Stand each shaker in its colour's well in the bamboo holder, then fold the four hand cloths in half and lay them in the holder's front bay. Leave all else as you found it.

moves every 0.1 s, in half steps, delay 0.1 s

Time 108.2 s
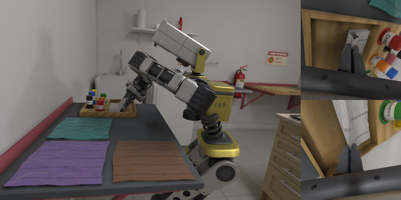C514 R457577554441580490421440487003e553535592 L465578505441580490421440487003e490507443

R516516503499500506500 L518516502499500506500e497522508
R514514503 L516514503501500506500e497520508
R514512503500500504500 L512510503e499516508
R510510501500500504500 L510510501500500502500e497518506
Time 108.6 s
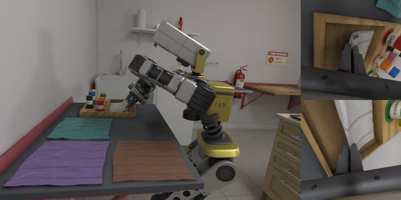C514 R460581554438578489423437487003e559534592 L469581506438578490424437487003e490511445

R506506501 L506506501498498502500e496516502
Le498510502
hold
hold
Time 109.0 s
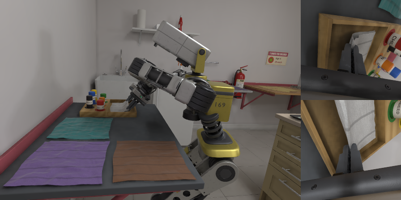C514 R462582554437577489424436487003e561534592 L470582506437577489424436487003e489514446

R500500500500500500507 L500500500500500500507
hold
R500500500
hold
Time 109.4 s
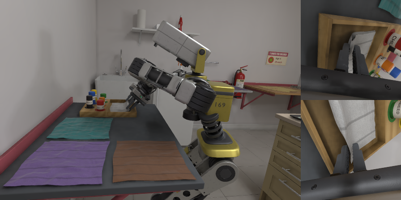C514 R462582554437577489424436487009e561534592 L470582506437577489424436487009e489514446

R500500500500500500511 L500500500500502500511
hold
R500498500
R502496500 L504496500
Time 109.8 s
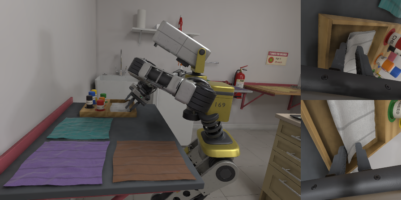C514 R462582554437577489424436487020e561534592 L470582506437577489424436488020e489514446

R506490501500500498500 L508492501502498498500
R512484503500500496500 L512486501502500496500
R514480503501500494500 L512480501501500494500
R514476501501500492500 L514476503501500492500
